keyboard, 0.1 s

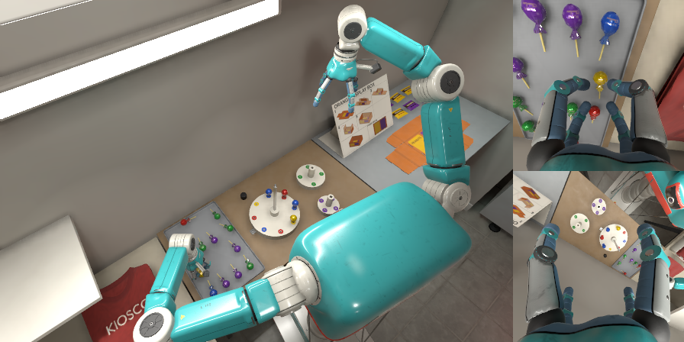R 225 546 716, 0 100 0, -89 0 -45, 126, tips 0 -73 123, 72 0 123, 0 72 123, -72 0 123. L -259 1078 382, 5 100 -1, 0 -1 -100, 38, tips 0 26 123, 25 0 123, 0 -26 123, -26 0 123. Base. Camera 1163, -3 79 62, 100 3 0

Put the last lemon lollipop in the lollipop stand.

L> s1 i1 j1 x1
